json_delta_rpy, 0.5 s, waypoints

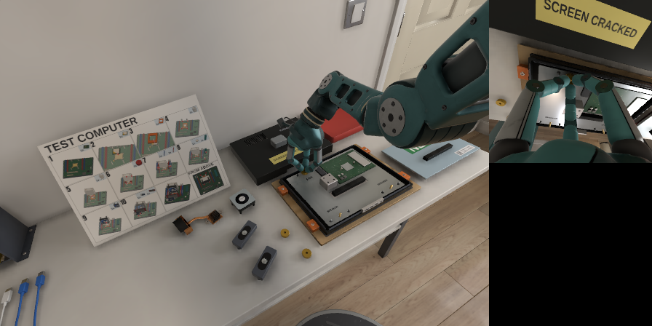R 410 269 54, 0 -1 -100, 54 -84 1, 7, tips 0 -11 152, 11 6 153, -11 6 154. Base. Camera -114 183 559, 65 36 -67, 37 -92 -13

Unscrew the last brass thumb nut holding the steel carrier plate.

{"arm": {"position": {"x": -2.8, "y": -0.7, "z": 0.9}, "rotation": {"roll": 0.6, "pitch": -0.4, "yaw": -61.6}, "grip": 0.04, "thumb": {"thumb_x": 0.0, "thumb_y": 0.1, "thumb_z": 0.0}, "index": {"index_x": -1.2, "index_y": -0.5, "index_z": -0.3}, "middle": {"middle_x": 1.1, "middle_y": -0.1, "middle_z": -1.1}}, "base": {"forward": -0.1, "left": 0.0, "turn_left": 0.0}}
